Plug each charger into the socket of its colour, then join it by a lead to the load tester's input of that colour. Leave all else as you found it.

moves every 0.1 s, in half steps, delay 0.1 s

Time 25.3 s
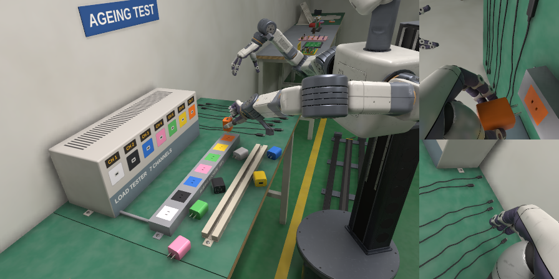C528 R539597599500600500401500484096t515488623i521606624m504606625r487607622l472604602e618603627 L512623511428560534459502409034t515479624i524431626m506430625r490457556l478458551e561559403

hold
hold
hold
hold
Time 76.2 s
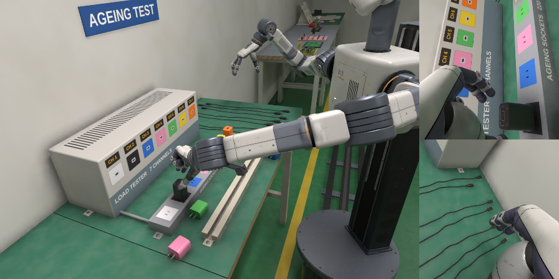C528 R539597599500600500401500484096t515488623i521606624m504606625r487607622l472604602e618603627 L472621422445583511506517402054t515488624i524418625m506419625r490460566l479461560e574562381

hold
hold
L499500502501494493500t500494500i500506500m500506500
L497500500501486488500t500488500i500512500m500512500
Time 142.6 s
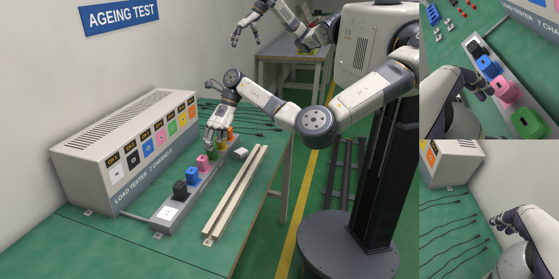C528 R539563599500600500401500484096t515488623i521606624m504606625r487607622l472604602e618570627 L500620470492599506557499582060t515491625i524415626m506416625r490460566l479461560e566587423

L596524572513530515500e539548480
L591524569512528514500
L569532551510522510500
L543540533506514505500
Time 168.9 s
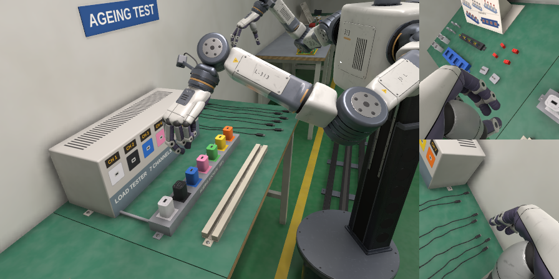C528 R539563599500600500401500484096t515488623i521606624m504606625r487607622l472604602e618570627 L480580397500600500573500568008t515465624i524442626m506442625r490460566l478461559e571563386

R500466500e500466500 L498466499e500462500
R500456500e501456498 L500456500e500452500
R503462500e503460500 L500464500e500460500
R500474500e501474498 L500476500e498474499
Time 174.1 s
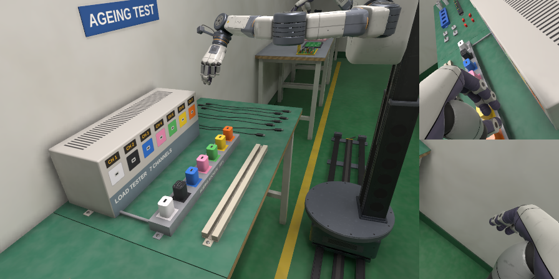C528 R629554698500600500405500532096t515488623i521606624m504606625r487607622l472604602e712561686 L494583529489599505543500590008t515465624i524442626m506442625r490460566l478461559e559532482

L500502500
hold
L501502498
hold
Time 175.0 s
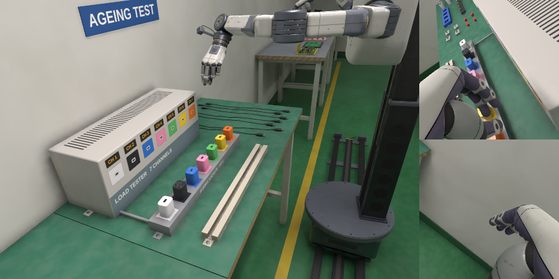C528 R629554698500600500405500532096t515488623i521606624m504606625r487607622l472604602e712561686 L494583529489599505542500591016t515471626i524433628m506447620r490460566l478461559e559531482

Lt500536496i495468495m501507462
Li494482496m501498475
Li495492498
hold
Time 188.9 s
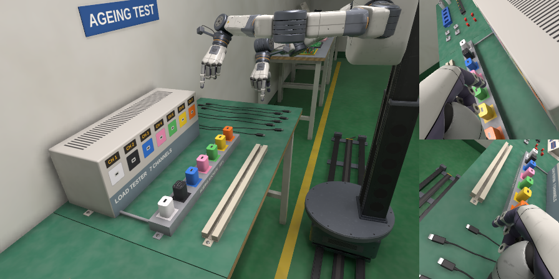C528 R555611555511599495460500409072t515488623i515605624m506543574r490540567l479539560e608578643 L494583529489599505542500591071t515512623i515394624m506456575r490460566l478461559e559531482

R500552500t500512501i500483498 Lt500483500i499511502
R501578498t500511501i500484497 Lt500483496i500511501
R500586500t500511499i500487489 Lt500487490i500513497
R500592500t500510494i501488484 Lt501488484i500510492
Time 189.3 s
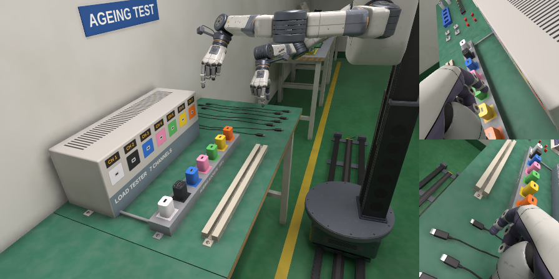C528 R555621555511599495460500409052t515499624i515588622m506543574r490540567l479539560e610582642 L494583529489599505542500591048t515495622i515406626m506456575r490460566l478461559e559531482

R500590500t500512488i501489487 Lt501489487i501514483
R500576500t500512484i501490493 Lt501486491i501511485
R500560500t501511487i501490499 Lt501489497i501510490
R500534500t501512493i501489500 Lt501489499i501510497
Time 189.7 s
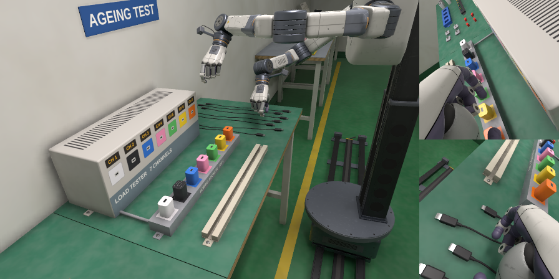C528 R555637555512599495460500409030t516514611i516574608m506543574r490540567l479539560e614588639 L494583529489599505542500591025t516480607i516423609m506456575r490460566l478461559e559531482

Rt501510497i501495500 Lt501493500i501512500
Rt501510499 Lt500500499i501504499m500500499r500500499
Rt500503499i501495498m500500499r500500498l500500499 Lt500505500i501504500r500500501
Rt500498500i500498500m499500500r500500499l500501500 Lt500502500i500502500
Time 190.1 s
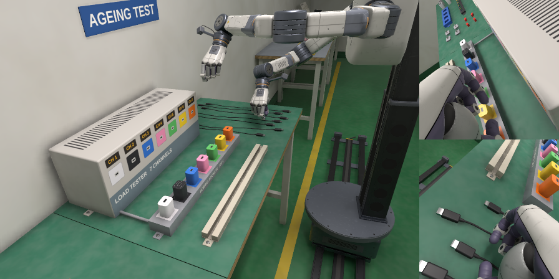C528 R555640555511599495460500409014t517526606i518567608m506543574r490540566l479539560e615590638 L494583529489599505542500591013t517473606i517432607m506456574r490460565l478461559e559531482

Rt500501500m499500500l500501500 Lt500499500r500500501
Rt501503500m500500501r500500501l500500501 Lt500496500i500502500m500500501
Lt500497499i501504499m500500501r500500499
R500510500t501505498i501494497m501500499r500500499l500500499 Lt501490496i502511495m500500498r500500497l501500498
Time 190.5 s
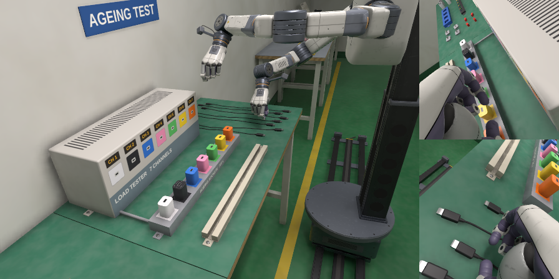C528 R555640555511599495460500409011t517528606i518565608m506543574r490540566l479539560e615590638 L494583529489599505542500591012t517473606i517435608m506456574r490460566l478461559e559531482

R501528498502500501500t500501500i500500499m500501500r500501500l501500500 Lt500497499i500503499m500500499r500500499l501500500
R502540497i500501500 Lt500500501i499497501m500500501r500500501
R502542497m500500501r500500501 Lm500500502
R500536500500502500500 Lm500500501r500500501l500500501
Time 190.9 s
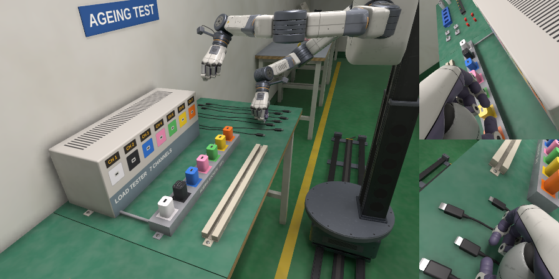C528 R556646554511599495460500409009t518530606i518564607m506544574r490540566l479539560e616591637 L494583529489599505542500591007t517469605i518438607m506457574r490460566l479461559e559531482

R500528500
R500518500
hold
hold
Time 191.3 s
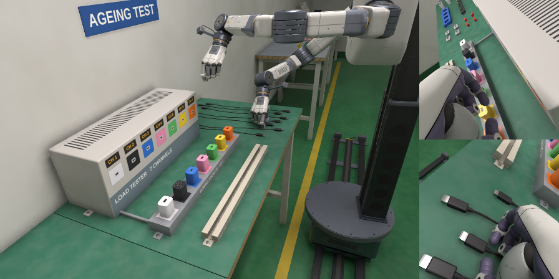C528 R556650554511599495459500409010t518529606i518564607m506544575r490540566l479539560e617593635 L494583529489599505542500591009t517470606i518436608m506457574r490460566l479461560e559531482

hold
Rt500505500i500496500
hold
Ri500496500
Ri501496500
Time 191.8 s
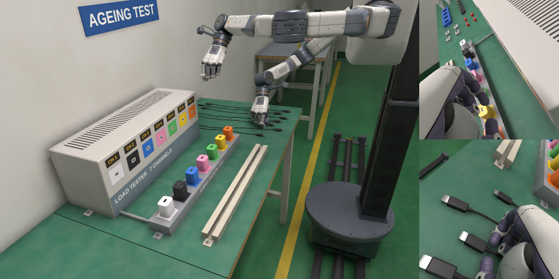C528 R556650554511599495459500409006t518532606i518562607m506543575r490540566l479539560e617593635 L494583529489599505542500591009t517470606i518436608m506457574r490460566l479461560e559531482

Ri501496500
Rt500501501i501496501
Rt500502501i500496501
Rt500503500i500496500
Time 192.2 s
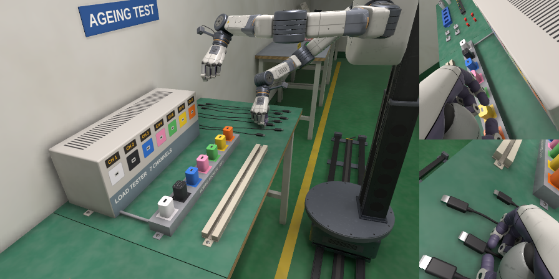C528 R556650554511599495459500409001t518534606i519558607m506543575r490540566l479539560e617593635 L494583529489599505542500591009t517470606i518436608m506457574r490460566l479461560e559531482

Rt500503500i500495500
Rt500503500i501495500
Rt500498500i499500500
Rt501508495i502492495m500500498r500500498l500500498
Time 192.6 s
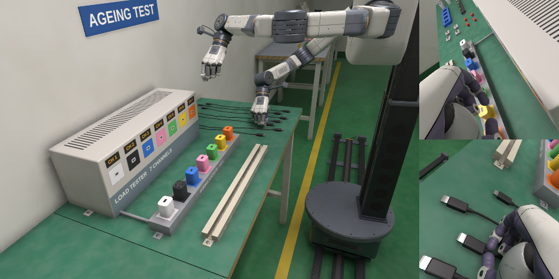C528 R556650554511599495459500409000t518537606i519554608m506543575r490540566l479539560e617593635 L494583529489599505542500591009t517470606i518436608m506457574r490460566l479461560e559531482

Rt502517490i503485489m500500497r500500497l500500497
Rt503522486i504480485
Rm500500497r500500497l501500497
Rt503521486m500500497r500500497
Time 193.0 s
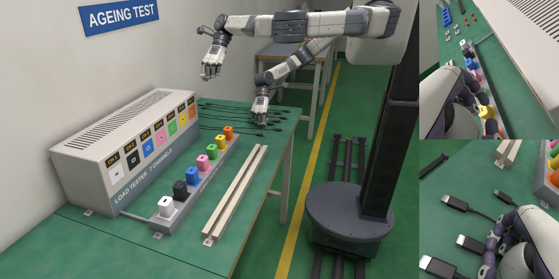C528 R556650554511599495459500409000t518538605i520552607m506543572r490540564l479539558e617593635 L494583529489599505542500591009t517470606i518436608m506457574r490460566l479461560e559531482

Rt503519487i504482487m500500497l501500498
Rt502517490i503484490m500500497r500500497l500500498
Rt502514492i502487492m500500497l500500498
Rt502512494i502489494m500500497r500501498l500501498
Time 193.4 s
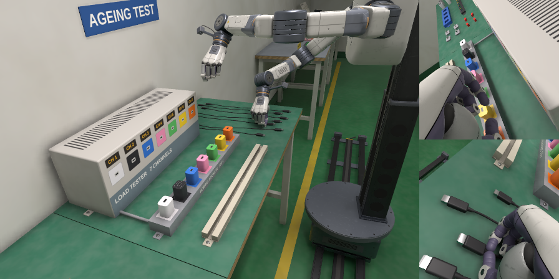C528 R556650554511599495459500409000t517538606i519552607m507544569r490540561l479539555e617593635 L494583529489599505542500591009t517470606i518436608m506457574r490460566l479461560e559531482

Rt501509495i501491495m500501498l500501499
R500496500t501506497i501494497m500500501r499502500l500501500e493492505
R500486500 L500504503
R500470500m500500503r500501502l500500502 L507516521
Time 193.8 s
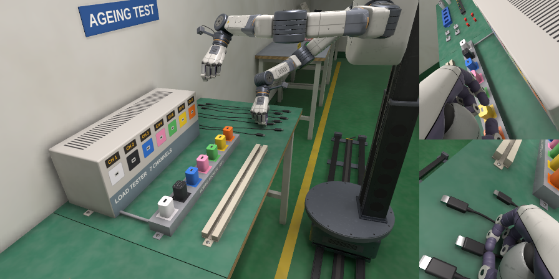C528 R556650554511599495459500409000t517538606i521552608m507544566r490541559l479540553e617593635 L494583529489599505542500591009t517470606i518436608m506457574r490460566l479461560e559531482

R507460498t501507496 L514534541
R527456488500506500500t501508496i500493496m500501500r500500501l500500501 L521552564
R551460477500514500500i500492495m500500498r500500498l500500499 L524562577
R568464465500518500500t501509495m500500497l500500498 L526568584
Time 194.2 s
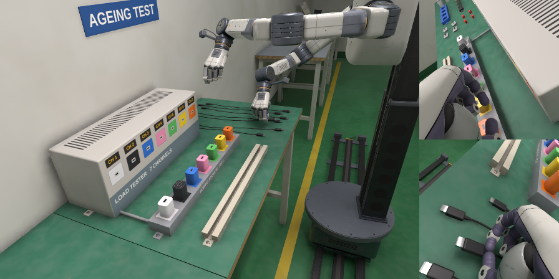C528 R557643553511599495458500409000t517538606i521552608m507544569r490541561l478540555e616591638 L496589535489599505542500591009t517470606i518436608m506457574r490460566l479461560e558534487

R574468464500520500500t502510495i500491495r500501498 L527568585
R576468461498520499500t502511494i500491494 L527570585
R575470462498520499500i500490494 L526570584
R575470462500520500500t502512494i501489493 L526570584e502536578
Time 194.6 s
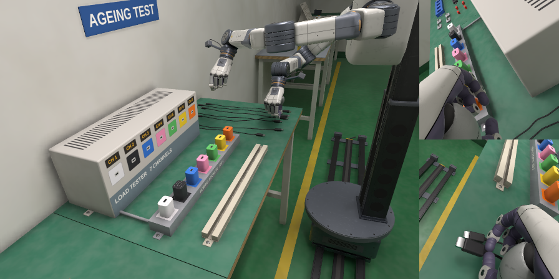C528 R571637547510599494446500416000t517538606i520552608m507544566r490542559l478540553e621595641 L501602552489599505542500591009t517470606i518436608m506457574r490460566l479461560e556542501

R574470464501520498500t503513493 L527572582e508538577
R566472468501516498500i502488492m500500501 L524576570e512540573
R554478474498514499500t503514492i502487491 L520582559e517546566
R532488485 L512588543e520548556
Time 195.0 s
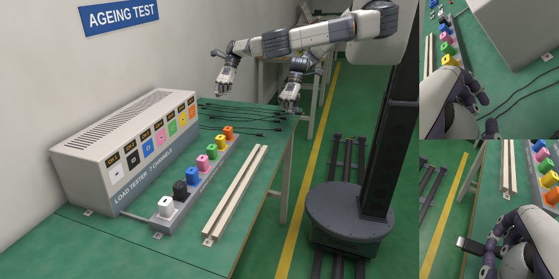C528 R585631540509599492436500423000t517538607i520552608m507544566r490542558l478540553e626600638 L506617567489599505542500591009t517470606i518436608m506457574r490460566l479461560e557550516

Rt503515491i502486490 L509588530e520548546
R501500498 L505580517
Rt503516490i503485489m500500499 L502562507
L500536500
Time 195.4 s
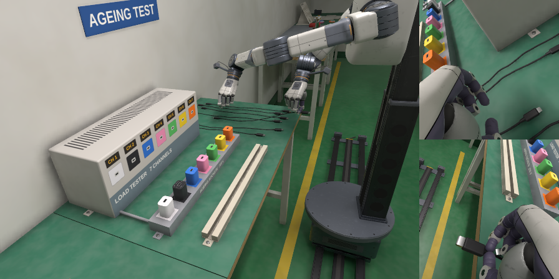C528 R590629538509599491433500426000t516538607i520552608m507544566r490542558l478540553e628602636 L508633574489599505542500591009t517470606i518436608m506457574r490460566l479461560e561559526

Rt503517489i503484488
hold
Rt504518488i504483487r500500499
hold
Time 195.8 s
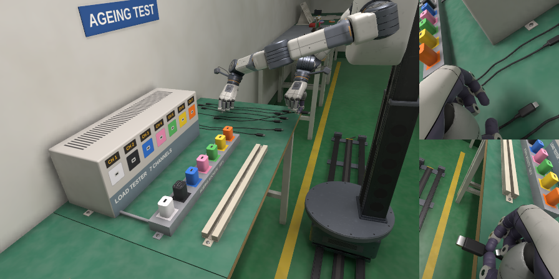C528 R590629538509599491433500426000t516538606i519552608m507544566r490542558l478540553e628601636 L508638574489599505542500591009t517470606i518436608m506457574r490460566l479461560e562562527

Rt504519487m500500499l500501499
Rt504520487i504482486
Rm500501498r499501499
Rt503516491i503485490m500501498r499501498l500501498
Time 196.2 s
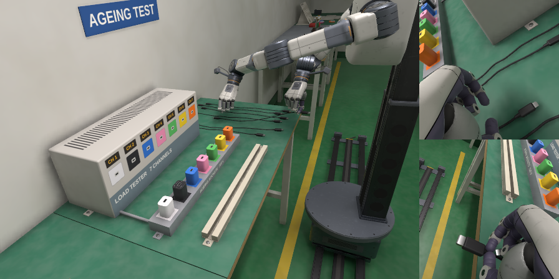C528 R589629538509599491433500426000t516538606i519552608m507544565r490542558l478541552e628601636 L508638574489599505542500591009t517470606i518436608m506457574r490460566l479461560e562562527

Rt503511494i502489493m500501498
hold
hold
hold
